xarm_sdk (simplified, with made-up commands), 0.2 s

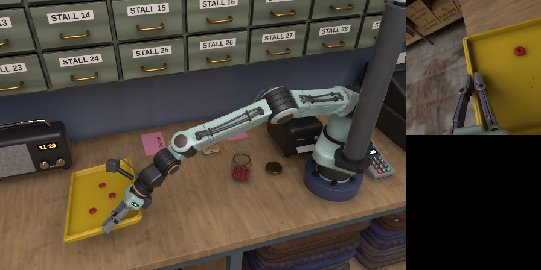R 398 540 142, 45 58 -68, 68 -71 -16, 4. Camera -48 895 782, 39 -70 -60, -87 -49 -1
arm.set_servo_cartesian([397.6, 540.0, 141.8, -166.7, -46.0, 34.1])
arm.set_gripper_position(34)

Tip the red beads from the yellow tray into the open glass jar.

arm.set_servo_cartesian([384.0, 539.5, 204.8, -159.4, -40.4, 29.0])
arm.set_gripper_position(0)
